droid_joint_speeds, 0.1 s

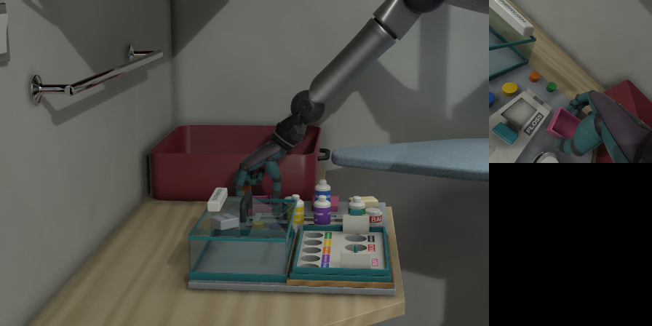R joints 33 88 38 67 -47 8 -17, 680 -42 43, 0 0 -100, 91 42 -1, 53, tips 15 12 125, 24 82 126, 7 76 126, -10 40 66, -22 39 60. Torso joints 857. Base. Camera -86 1557 541, 44 -87 -23, -90 -44 -2

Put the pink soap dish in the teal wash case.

[0.00, 0.00, 0.00, 0.00, 0.00, 0.00, 0.00, 0.46, 0.000, 0.000, 0.000, 0.000, -0.020, 0.000, 0.000, 0.000, 0.000, 0.000, 0.000, 0.000, 0.000, 0.000, 0.000, 0.000, 0.000, 0.000, 0.00]
